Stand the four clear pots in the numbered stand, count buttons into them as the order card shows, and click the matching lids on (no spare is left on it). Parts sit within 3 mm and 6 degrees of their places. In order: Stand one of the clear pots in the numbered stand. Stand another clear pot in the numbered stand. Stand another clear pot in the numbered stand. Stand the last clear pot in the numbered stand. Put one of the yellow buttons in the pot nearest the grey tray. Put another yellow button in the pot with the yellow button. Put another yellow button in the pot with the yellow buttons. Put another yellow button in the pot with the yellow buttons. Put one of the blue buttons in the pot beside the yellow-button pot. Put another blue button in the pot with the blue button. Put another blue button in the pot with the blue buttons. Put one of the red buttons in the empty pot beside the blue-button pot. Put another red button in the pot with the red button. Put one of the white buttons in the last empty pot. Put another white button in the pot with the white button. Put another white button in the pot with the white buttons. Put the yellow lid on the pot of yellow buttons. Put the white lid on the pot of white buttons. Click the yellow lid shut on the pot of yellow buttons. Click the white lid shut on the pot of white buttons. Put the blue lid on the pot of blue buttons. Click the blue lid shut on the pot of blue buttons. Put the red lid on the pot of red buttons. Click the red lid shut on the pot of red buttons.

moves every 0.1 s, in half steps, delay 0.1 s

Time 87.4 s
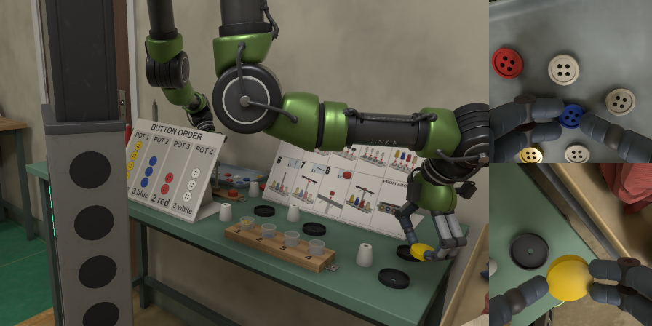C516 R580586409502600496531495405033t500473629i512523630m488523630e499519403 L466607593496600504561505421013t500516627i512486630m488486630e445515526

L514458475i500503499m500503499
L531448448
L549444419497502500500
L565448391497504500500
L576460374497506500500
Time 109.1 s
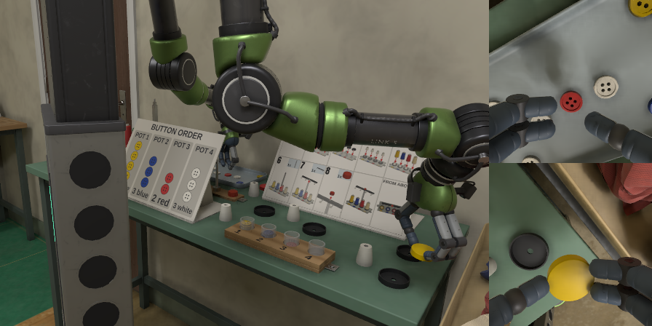C516 R580586409502600496531496405033t500474629i512524631m488524631e499519403 L486602583498600504538505408023t500521629i512480631m488480631e449516522

L500534497
L498528499501498498500
L498520499t500496500i500505500m500505500
Rt500504499i500495498m500495498 L498512499t500495500
L498506499500500500500t500495500i500505500m500506500
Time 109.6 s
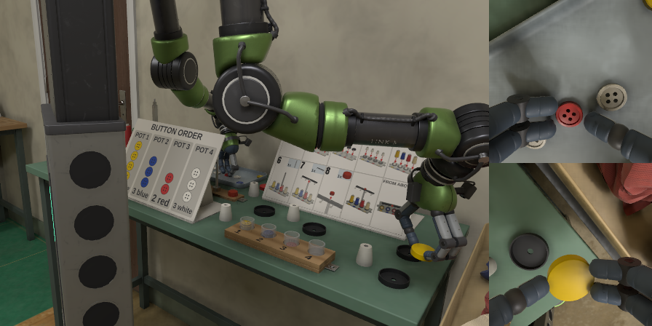C516 R580586409502600496531496405033t500474629i512524631m488524631e499519403 L486608583499600504539505408018t500518629i512483631m488483631e450516523

Lt500495500i500505499m500506499
Lt500500501i500501499m500501499
Lt500498499i500502499m500502498
Lt500497498i500502498m500502498
L497500500
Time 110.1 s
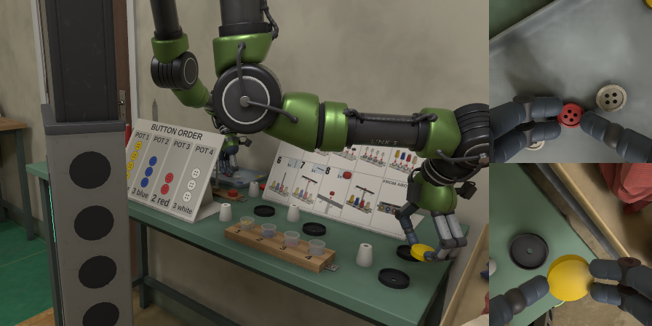C516 R580586409502600496531496405033t500474629i512524631m488524631e499519403 L486608583498600504539505408014t500516629i512485631m488485631e450516524

L498494499
L498486499t500498499
L499478494t500498499i500503499m500503499
L504464478t500497499
L512452456i500503499m500503499
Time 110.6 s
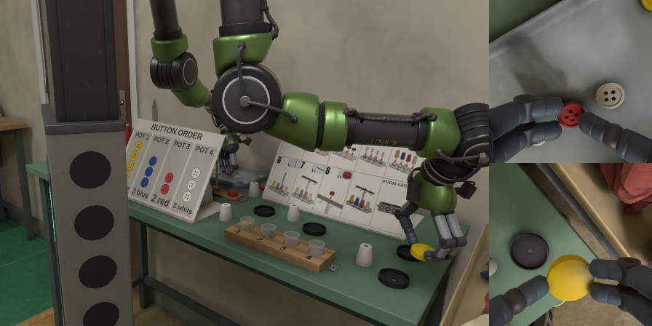C516 R580586409502600496531496405033t500474629i512524631m488524631e499519403 L487605582498600504539505408012t500515628i512486630m488486630e449516522

L523444419t500496498m500504498
L533444386i500504499
L539456356t500495498
L542470340
L544484331i500504498
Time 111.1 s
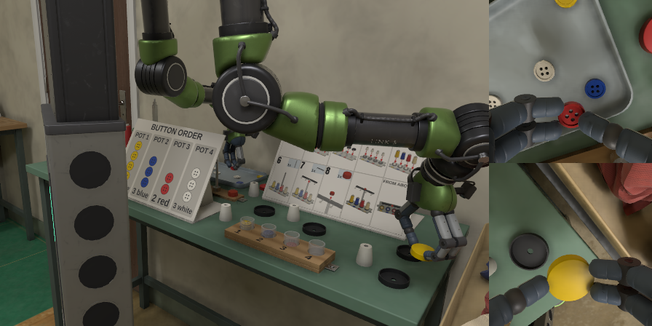C516 R580586409502600496531496405033t500474629i512524631m488524631e499519403 L493595560498600505539506408012t500515629i512486631m488486630e442519503

L546494331
L548498332498502499500
L549500330
L551502331
L552502330
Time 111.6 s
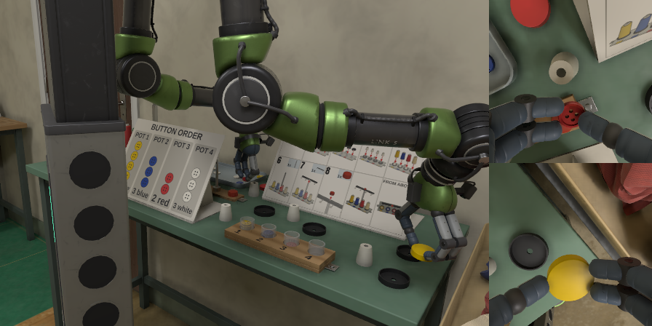C516 R580586409501600496531496405033t500474629i512524631m488524631e499519403 L504595525497600506538506408012t500515629i512486631m488486630e428518493

L554504331
L554504331
L552504330
L552504330
L550504329
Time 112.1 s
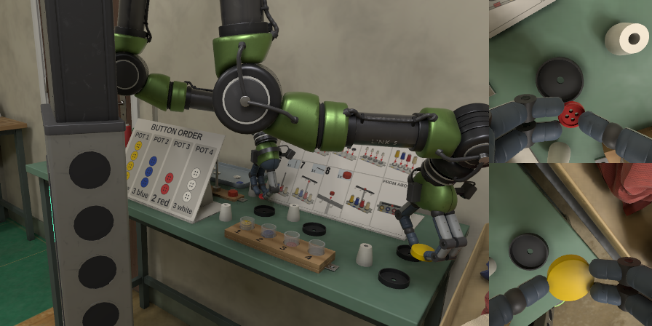C516 R580586409501600496531496405033t500474629i512524631m488524631e499519403 L515595492497600506538507408012t500515629i512486631m488486630e426518501

L550502329
L545504335
L544506344
L536510366497498498500
L528510393
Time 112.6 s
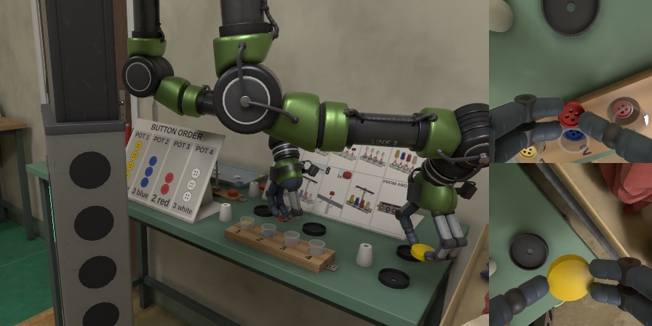C516 R580586409502600496531496405033t500474629i512524631m488524631e499519403 L525597460498600506538506408012t500515629i512486631m488486630e440519502

L517508432
L507504465
Lt500495496m500503499
hold
hold
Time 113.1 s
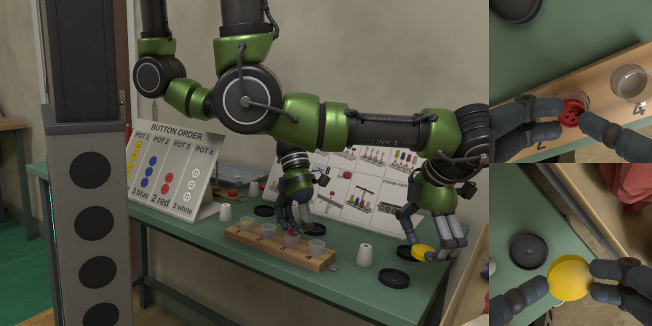C516 R580586409502600496531496405033t500474629i512524631m488524631e499519403 L527598451499600505539505408012t500515628i512486631m488486630e445519499

hold
L497502500
Lt500496498i500503498m500503499
L497504500t500499500i500501500m500501500
Lt500501500i500499500m500499500
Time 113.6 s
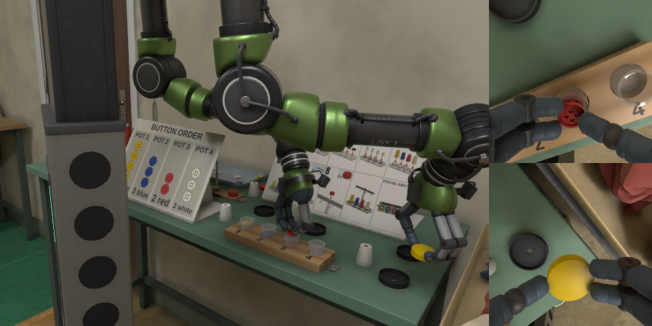C516 R580586408501600496531496405033t500474629i512524631m488524631e499519403 L527598451499600505539505408012t500515628i512486631m488486631e445519499

L497502500t500502500i500498500m500498500
Lt500504500i500496500m500496500
L497494500t500504501i500495500m500495500
L496488505
L489482527t500502501
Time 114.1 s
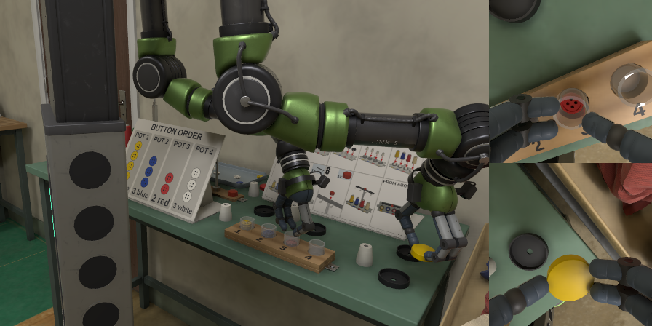C516 R580586409501600496531496405033t500474629i512524631m488524631e499519403 L527598451499600505539505408021t500519629i512481631m488481631e445519500

L481480556t500502501
L472480595500498500500
L463484626500496500500
L454490647499496502500
L448494657500496503500
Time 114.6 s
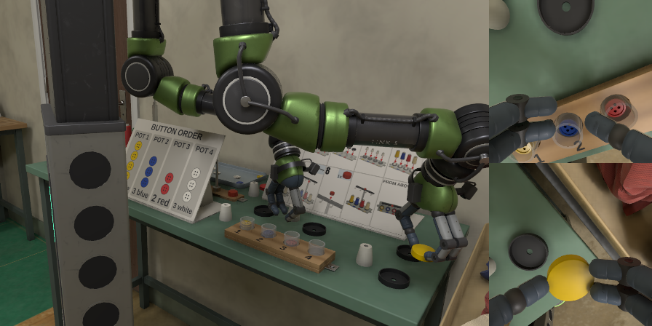C516 R580586409501600496531496405033t500474629i512524631m488524631e499519403 L522595470498600504540504408023t500521630i512480631m488480631e433519503

L447496662502494501500
L446498663502494501500
L446498663502492501500
L446498663
L445500665502492501500
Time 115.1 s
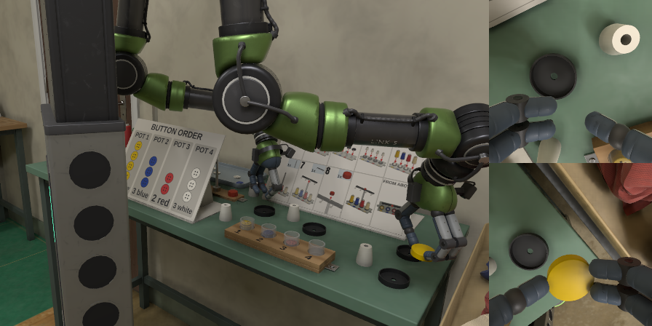C516 R580586409502600496531496405033t500474629i512524631m488524631e499519403 L511594503497600503544504410024t500521630i512480631m488480631e423517497

L443500664503492502500
L437500662503490502500
L431500659503490502500
Rm500495497 L419502655502488501500
L410504651502486501500
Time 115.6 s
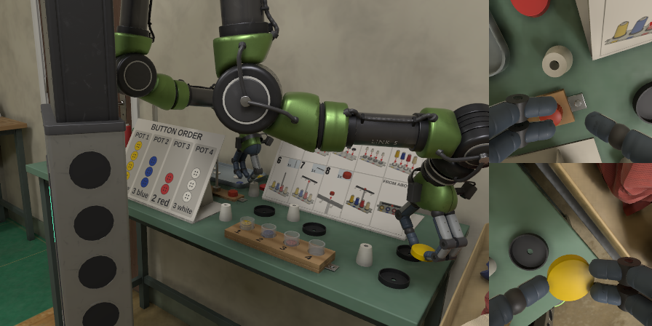C516 R580586409501600496531496405033t500474629i512524631m488524631e499519403 L499594536497600502550503413024t500521630i512480631m488480631e431518491

L399506645502484501500
L391508639503482502500
L385508634503482502500
L383506630503482502500
L385508624502482501500
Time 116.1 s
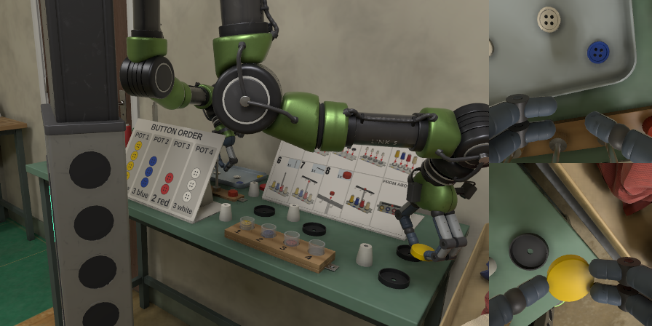C516 R580586409502600496531496405033t500473629i512524631m488524630e499519403 L478596564498600503560504420024t500521630i512480631m488480631e440519498

L392512616502484501500
L408518598502486501500
L427522577502488501500
L453518550
hold
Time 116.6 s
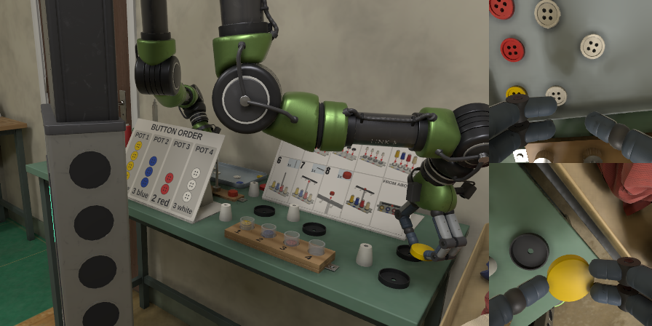C516 R580586409502600496531496405033t500473629i512524631m488524630e499519403 L460599583498600502568503426024t500521630i512480631m488480631e442518512

hold
hold
L498498499502500501500
hold
L498508499
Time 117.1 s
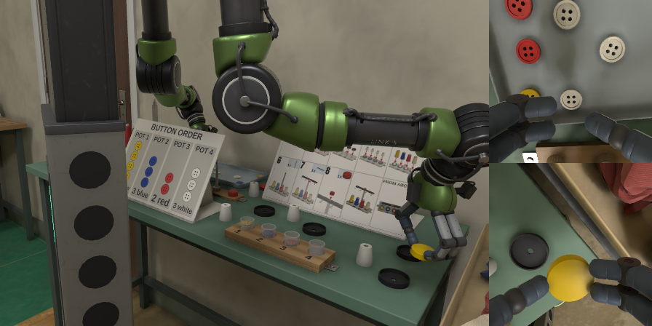C516 R580586409502600496531496405033t500473629i512524631m488524630e499519403 L459600584497600503568504427024t500521630i512480631m488480631e442518513

L500524497502500501500
L500534497
L500538497
L498534499
L498526499
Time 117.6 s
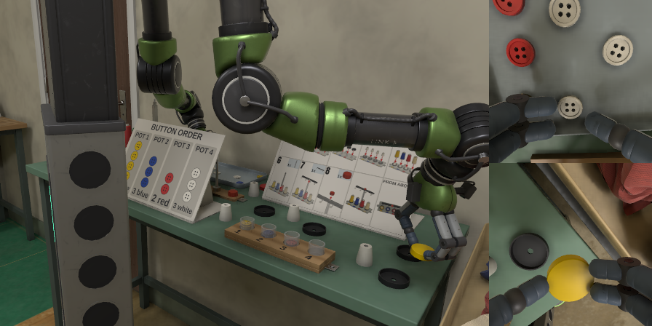C516 R580586409502600496531496405033t500473629i512524631m488524630e499519403 L459606584496600504568505427024t500521630i512480631m488480631e442518514

L498516499t500495500i500505500m500505500
L498508499
L498504499t500495500i500505500m500505500
Lt500495500i500505500m500505500
Lt500499500i500501500m500501500
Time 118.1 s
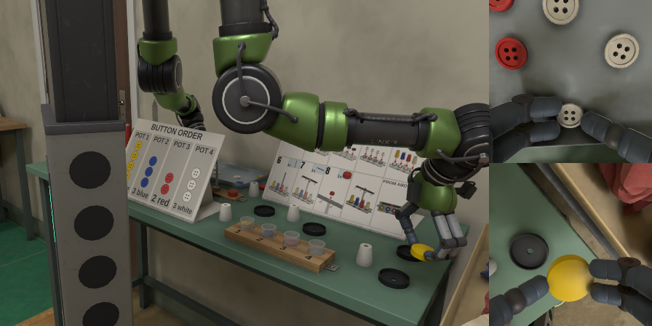C516 R580586409502600496531496405033t500473629i512524631m488524630e499519403 L460608583497600504568505427015t500517629i512484631m488485631e442518515

Lt500498499i500502499m500502499
L497502500t500497498i500503498m500502498
L497498500t500496498m500503498
L497490500
L498484499
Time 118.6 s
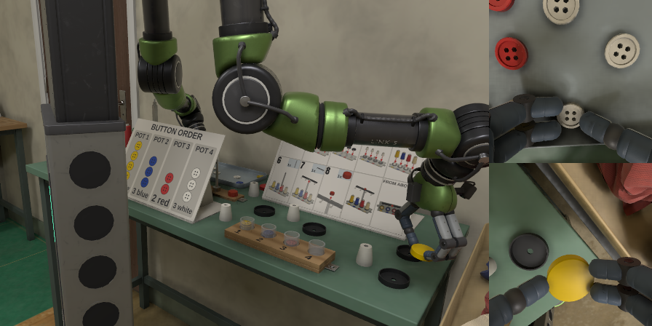C516 R580586409502600496531496405033t500473629i512524631m488524630e499519403 L459607584496600504568505427012t500515628i512485631m488486631e442518515

L507472491500502500500m500503499
L521458476t500497499i500503499
L544448453500504500500t500496498i500504498m500504498
L569444425500506500500t500495498
L591450401500508500500
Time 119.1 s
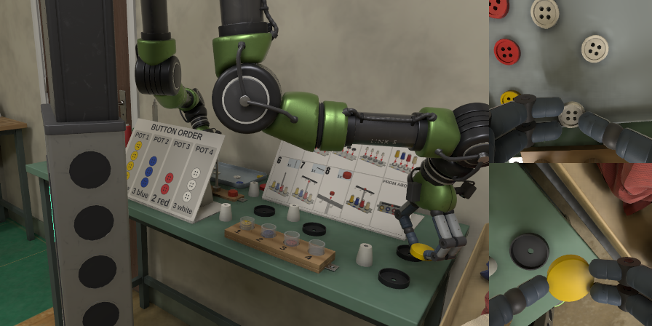C516 R580586409502600496531495405033t500473629i512524631m488524630e499519403 L466600578496600504566506425012t500515629i512486631m488486630e442519507

L604462383500510500500
L609476374500510500500
L611486368500512500500
L608492366498512499500
L604494361498510499500
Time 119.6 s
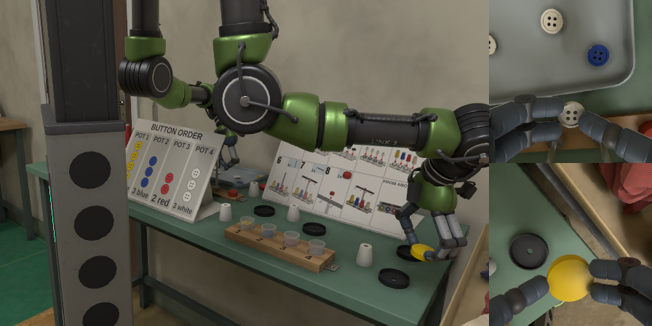C516 R580586409502600496531496405033t500473629i512524631m488524630e499519403 L488594553495600505560507421012t500515629i512486631m488486630e436518493

L598496356498508499500
L590498349498506496500
L582498346498506496500
L575500343
L572500340
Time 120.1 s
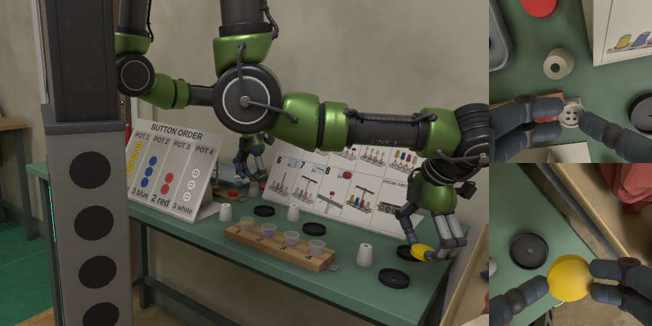C516 R580586409502600496531496405033t500473629i512524631m488524630e499519403 L508594520495600506556507418012t500515629i512486631m488486630e426517493

L570502339
L569504338497498498500
L566506338497496498500
L564506337497494498500
L563506336497494498500
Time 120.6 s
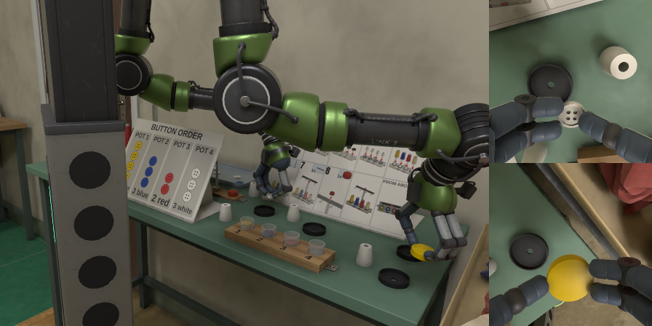C516 R580586409501600496531496405033t500473629i512524631m488524630e499519403 L521594491495600505558507419012t500515629i512486631m488486630e429518501

L562506333497492498500
L561508332497490498500
L557508336497488498500
L554510344498486496500t500494497m500504499
L549512360498486496500
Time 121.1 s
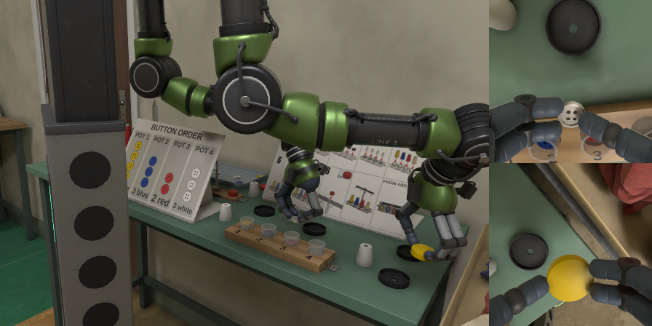C516 R580586409502600496531496405033t500473629i512524631m488524630e499519403 L533596458495600505563507423012t500515629i512486631m488486630e446519499

L538514383497488498500
L527510414498492499500
L514506453
Rt500505497m500495498
R496498502 L499500494
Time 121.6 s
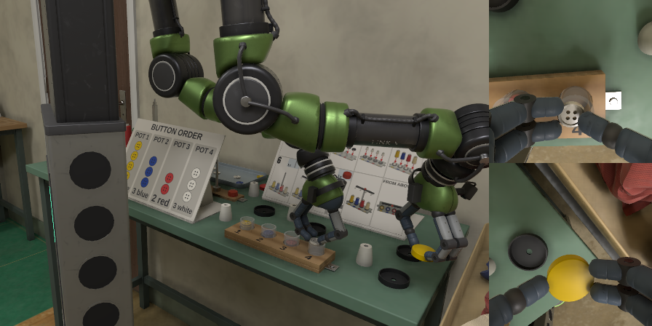C516 R580586408501600496531496405033t500473629i512524631m488524630e499519403 L539599441496600504567506426012t500515629i512486631m488486631e457517492

L498498499498500499500
hold
hold
L499498502
L499498502t500496497i500503499m500503498
L499498502t500499499i500501500m500501500
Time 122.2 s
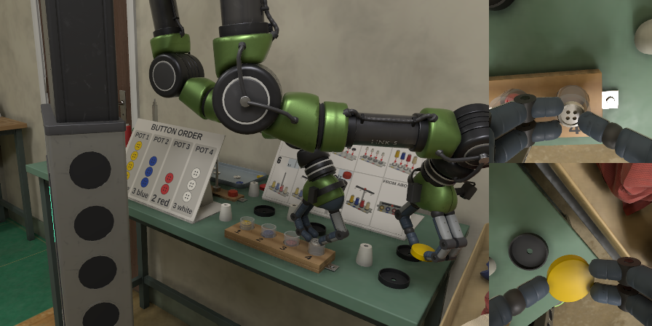C516 R580586408501600496531496405033t500474628i512524631m488524630e499519403 L539598441496600504567505426012t500515629i512486631m488486631e457517492

L499500502t500501500i500499500m500499500
Lt500503500i500498500m500498500
Lt500504501i500496500m500496500
L499494502t500505501i500495500m500495500
L496488505
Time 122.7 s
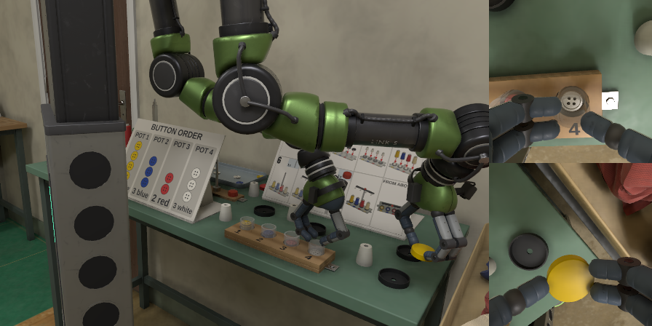C516 R580586409501600496531496405033t500474628i512524631m488524630e499519403 L539598441496600504567505426019t500519629i512482631m488482631e457517492

L489482527
L477480558
L464478598500502500500
L450480631
Rt500504499 L443484654
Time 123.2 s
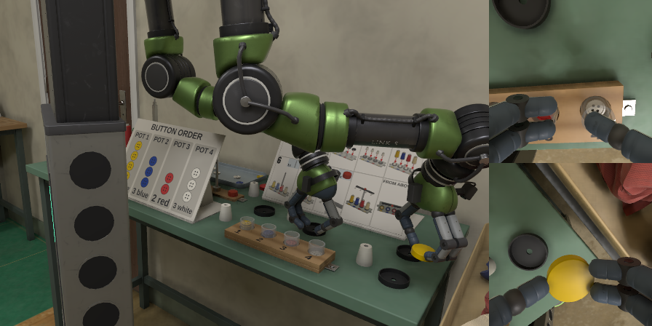C516 R580586408501600496531496405033t500474628i512524631m488524630e499519403 L535595454496600504567505426023t500521630i512480631m488480631e447519499

L439490663500502500500
L435492667
L433494666502502501500
L431496667502502501500
L429496665
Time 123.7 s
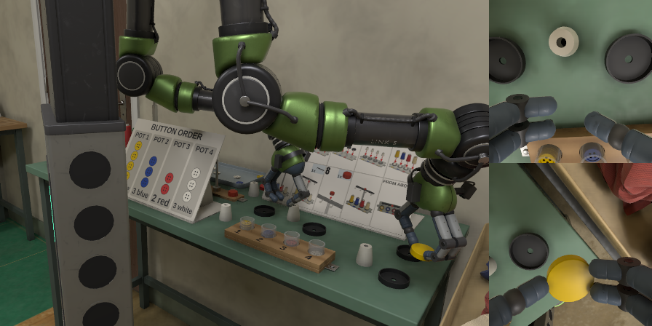C516 R580586409502600496531496405033t500474629i512524631m488524630e499519403 L522593488496600503566505425023t500521630i512480631m488480631e428518502

L429496665
L428498667
L426500666
L426500666503498500500
L425504664
